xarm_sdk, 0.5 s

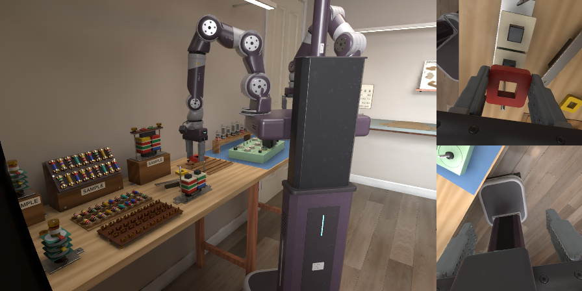R 334 -102 303, 0 0 -100, 0 -100 0, 94. L 64 435 163, 0 0 -100, 71 70 0, 51. Base. Camera -1015 508 498, 95 -15 -26, -15 -99 0
right.set_servo_cartesian([334.0, -101.6, 303.4, 180.0, 0.1, 0.0])
right.set_gripper_position(850)
left.set_servo_cartesian([64.2, 434.6, 163.5, 179.9, 0.2, 134.7])
left.set_gripper_position(463)
base.move(0.0, 0.0, 0.0)

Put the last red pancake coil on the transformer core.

right.set_servo_cartesian([334.4, -101.6, 303.2, 179.9, 0.1, 0.0])
left.set_servo_cartesian([63.4, 433.9, 125.8, 179.9, 0.0, 134.7])
left.set_gripper_position(369)
base.move(-0.2, 0.1, 0.0)
